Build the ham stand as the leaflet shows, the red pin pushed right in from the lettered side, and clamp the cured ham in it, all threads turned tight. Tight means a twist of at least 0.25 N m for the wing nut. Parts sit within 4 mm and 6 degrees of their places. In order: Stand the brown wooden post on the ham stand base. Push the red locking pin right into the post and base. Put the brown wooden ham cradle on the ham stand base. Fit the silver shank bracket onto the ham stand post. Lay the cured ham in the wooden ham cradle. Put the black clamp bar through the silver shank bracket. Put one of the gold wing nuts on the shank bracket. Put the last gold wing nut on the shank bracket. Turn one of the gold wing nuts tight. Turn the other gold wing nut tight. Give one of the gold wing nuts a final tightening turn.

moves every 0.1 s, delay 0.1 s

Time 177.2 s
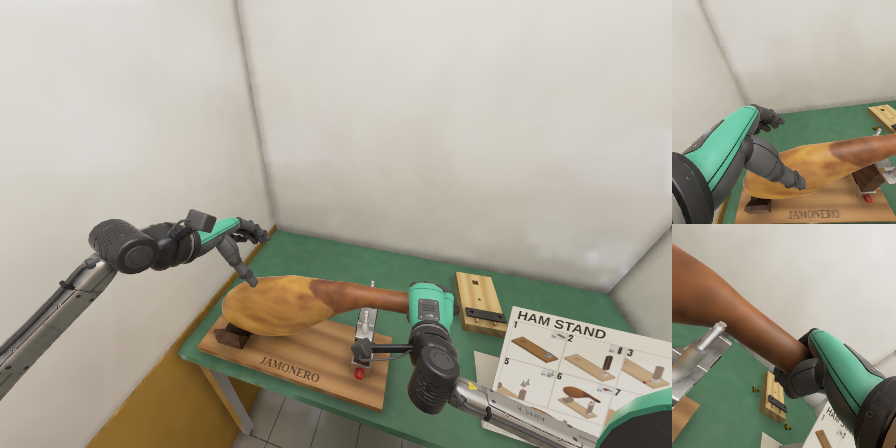C536 R543616336524581553514443581000t521543619i521551624m504542621r489549620l473587610e603588250 L457587343550584521503522402093t515507624i521400625m504399626r488399622l473401605e391584240 E488536

R491514500499500501500 L466502493512486498500
R489514501499500500500 L466502494512485498500
R486512501t500520491e490509503 L466502494511485497500
R483511502498500498500e488511504 L466503494511485497500
R483508503499501498500 L466503494512485497500
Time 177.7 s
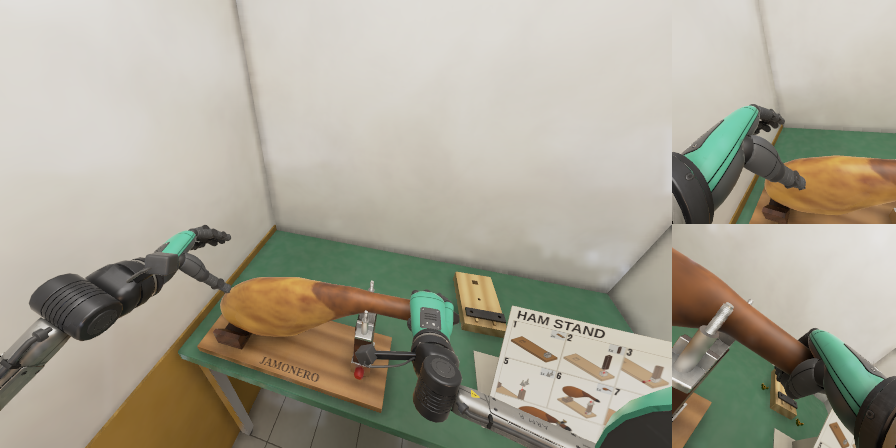C536 R542622336519582553517444581000t519544618i521551625m504542620r489549620l473587610e602589249 L441587340543575550529541413093t515507624i521400625m504399626r488399622l473401605e390588221 E488536

R486506502499500499500 L467502494512485498500
R488505501499500499500 L470502493511486498500
R489505501499500499500 L474502494510487498500
R488505501 L476502495509488498500
R487505502498499500500 L480503497507491499500
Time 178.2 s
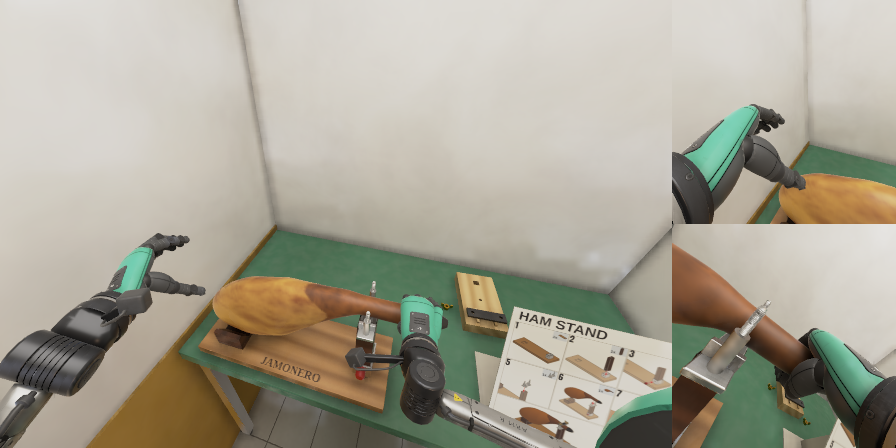C536 R539625337518582554519443580000t519543619i521551625m504542620r489549620l473587610e598592249 L426587337531562573549555433093t515507624i521400625m504399626r488399622l473401605e405598207 E488536

R485505502 L485503499504494499500
R486504502499500499500 L491502500502497499500
R486505501499500499500
R488504501499500500500
R488503501
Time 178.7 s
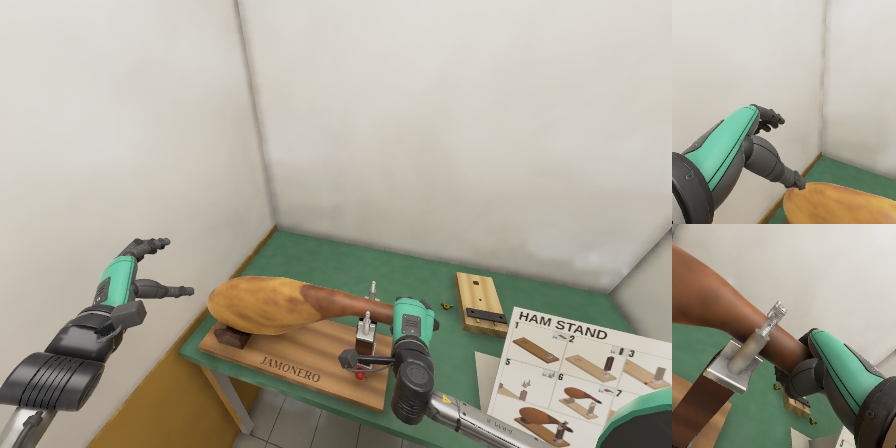C536 R535628338516582555520443580000t519543619i521551625m504542620r489549620l473587610e596595249 L422587336526557578555558440093t515507624i521400625m504399626r488399622l473401605e410600204 E488536

R490501501
R491500500
hold
hold
hold
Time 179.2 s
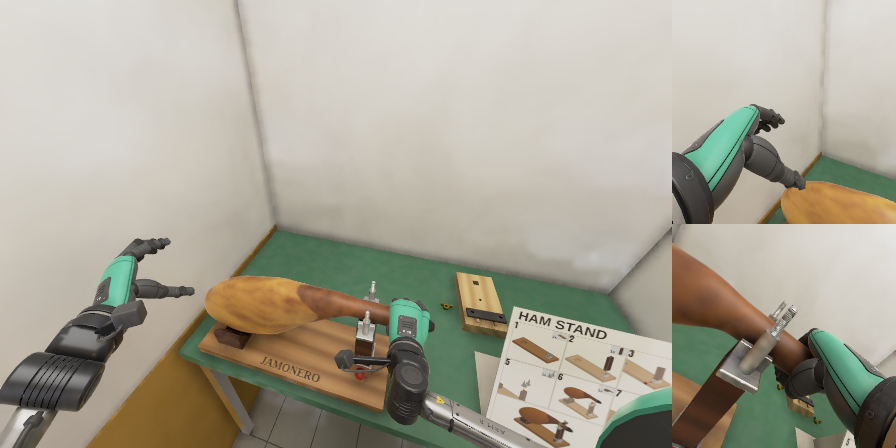C536 R534629338515582555520443579000t519543619i521551625m504542620r489549620l473587610e595595249 L422587337526557578555558440093t515507624i521400625m504399626r488399622l473401605e410600204 E488536

hold
L497501501
L496502501
hold
hold
Rt500521490i498481491 L497500500
